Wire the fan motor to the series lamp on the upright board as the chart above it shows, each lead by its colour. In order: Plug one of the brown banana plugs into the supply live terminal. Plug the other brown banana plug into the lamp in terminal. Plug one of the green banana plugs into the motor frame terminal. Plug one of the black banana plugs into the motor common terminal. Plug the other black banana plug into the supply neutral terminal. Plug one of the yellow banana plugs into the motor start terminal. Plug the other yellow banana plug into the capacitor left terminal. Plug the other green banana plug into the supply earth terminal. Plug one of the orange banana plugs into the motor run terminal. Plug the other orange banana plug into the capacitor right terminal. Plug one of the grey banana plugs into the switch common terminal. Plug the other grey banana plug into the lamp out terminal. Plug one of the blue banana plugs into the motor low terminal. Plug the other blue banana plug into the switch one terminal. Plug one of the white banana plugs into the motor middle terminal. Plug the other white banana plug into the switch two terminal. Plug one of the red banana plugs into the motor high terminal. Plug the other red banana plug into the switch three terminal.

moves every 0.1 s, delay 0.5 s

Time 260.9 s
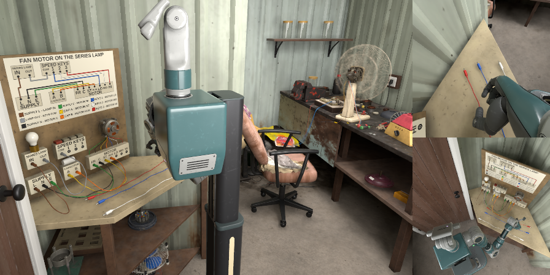C521 R434652604442573536581552526013t517527606i517567608m507543574r490540566l479539560e491638522

R503511503496520481500
R498510499496517482500
R498510499496514485500
R499510499497511489500e473497511
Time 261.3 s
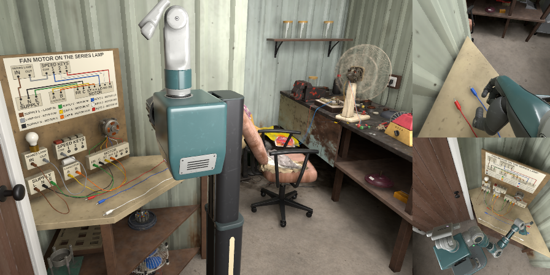C521 R452659618467583545593536502013t517527606i517567608m507543574r490540566l479539560e492634530

R499509499498507493500e476501504
R499505498499503497500e485502501
hold
hold
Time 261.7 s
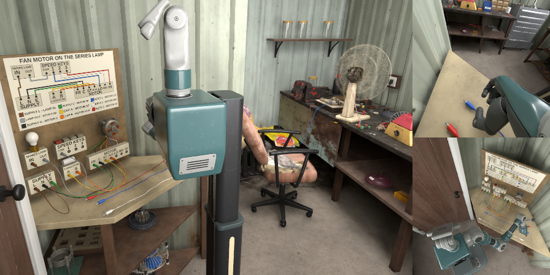C521 R456664621503590544596509474013t517527606i517567608m507543574r490540566l479539560e481631540

R500500499
R500502501
R501507504
R502512507
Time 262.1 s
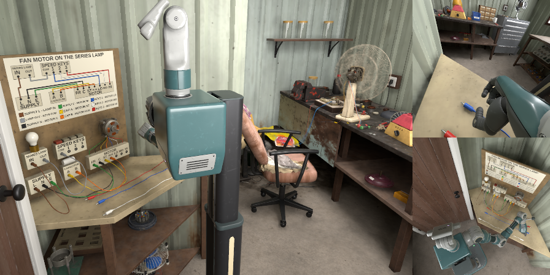C521 R456668620515590541594500466013t517527606i517567608m507543574r490540566l479539560e472631542

R503518509501500500500
R504521509
R503521507
R502518505
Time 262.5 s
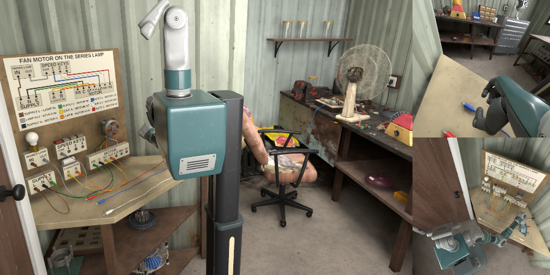C521 R456669621515590541594500466013t517527606i517567608m507543574r490540566l479539560e472631542

R501513502
R500507500
hold
R500501498
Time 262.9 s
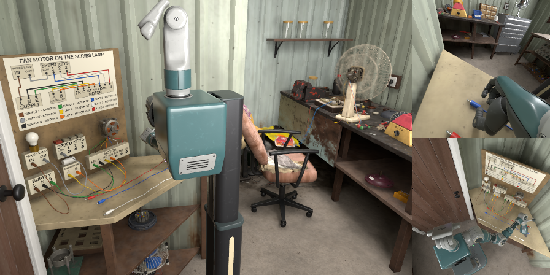C521 R457677625515590541594500466013t517527606i517567608m507543574r490540566l479539560e470631543

Rt500501500i500498500
Rt500505500i500495500
hold
Ri500495500
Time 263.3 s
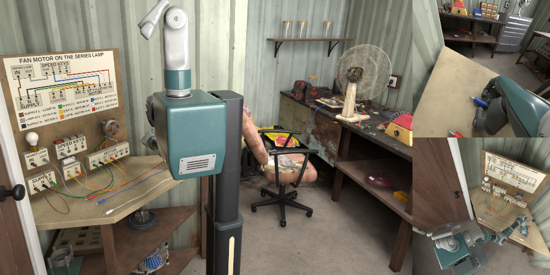C521 R458682627515590542594500466013t517527606i518567608m507543574r490540566l479539560e468630544

Ri501495500
hold
Rt500502500i501495500
Rt500503500i500496500
Rt500499500i499500500
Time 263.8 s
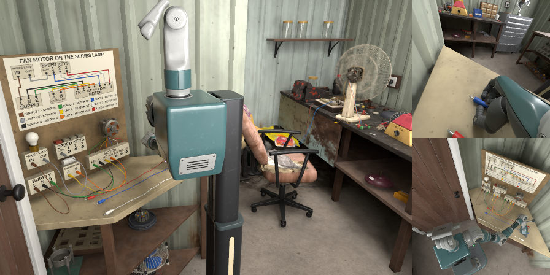C521 R458682626515590542594501466007t518531606i518563608m507543574r490540566l479539560e468630544

Rt500503498i500497498m500500499r500500498l500500499
Rt500506497i501494497m500500497r500500497l500500497
R500500499t501508496i502493496
Rm500500497r500500497l501500497
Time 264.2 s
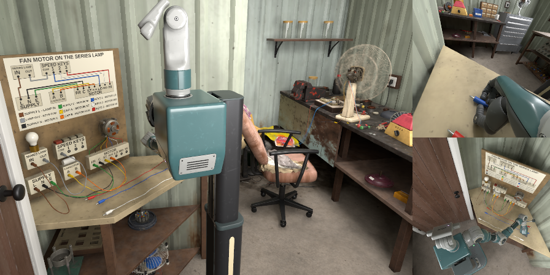C521 R458682626515590542594501466003t518533606i519558608m507543574r490540566l479539560e468630544

Rt501507498i501492497m500500497r500500497
Rt500504499i500495498m500500497r500500497l501501498
Rt500503500i500496499m500500497r500500497l500500498
Rt501504499i501495498m500500497l500500498
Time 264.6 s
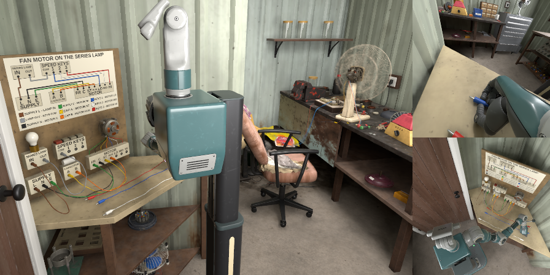C521 R458682626515590542594501466001t518534605i519557607m507543572r490540564l479539558e468630544

R500499498t501505498i501494497m500500497r500501497l500500498
R499489496500499501500t501507497i501493496m500500497l500501498
R497475494499497502500t501504498i501495497m500500497r500501498l500501498
R495466490498490507500t501503499i501496499m500501498r500501498e522501495
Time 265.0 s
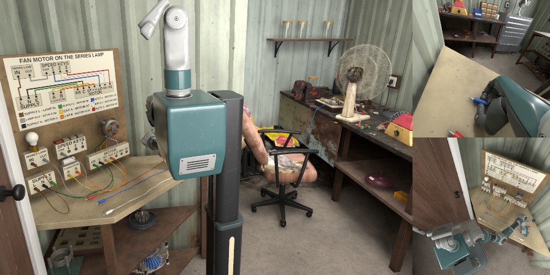C521 R458682627515590542594500466000t517535605i519557607m507544569r490540561l479540555e468630544

R494463486496482512500i501496498l500501499
R493468485495478514500t501504498i501495497r499501499
R490477486495477515500t501506497i501494496r499502499
R482485486495477515500t501505498i501494497m500501499
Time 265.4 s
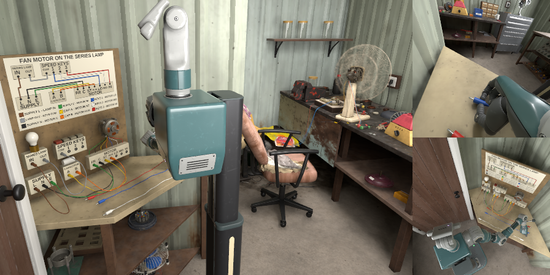C521 R457679626513590541594501467000t517535606i519556607m507544565r490541558l479540552e469631543

R475489485495477515500t500503498i500496498
R467493483495477515500e505503493
R461496481495478515500t501503499m500500501e500503494
R457499480495478514500e494504495
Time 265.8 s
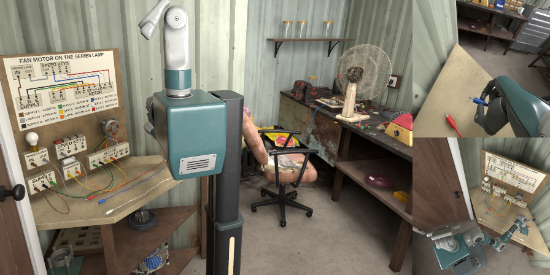C521 R453665620487592536598517492001t518534606i519557608m507544563r490542556l478541551e480632539

R452501480495477515500t501504498i501495497e490505496
R448503480495477515500t501503498i501496498e486505498
R446504481495477515500t501504498i501495498e482504501
R443506487495479514500i501496498e477502506
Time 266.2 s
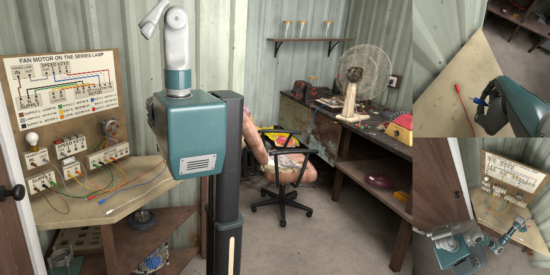C521 R440661613456588518589539523002t517534606i519557608m507545562r490543556l478542551e485634534

R442509493496481513500i501495497m500500499e472499511
R448511506497488508500t500505498i501494497e469494516
R457512518499495503500t501506497i501493496
R467509521500499501500t501507497i501492496
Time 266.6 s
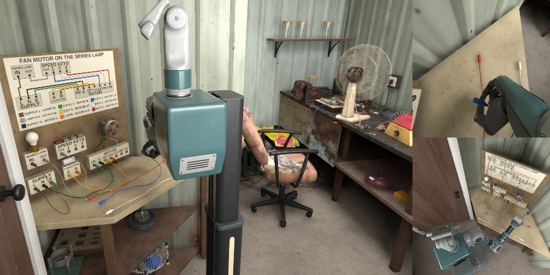C521 R418661603436577493566559546002t518534606i519557608m507545563r490543556l478542551e482636531

R477504517t501508496i501492495
R488501509i502492495
Ri502492496
R501499500t501505498i501494497
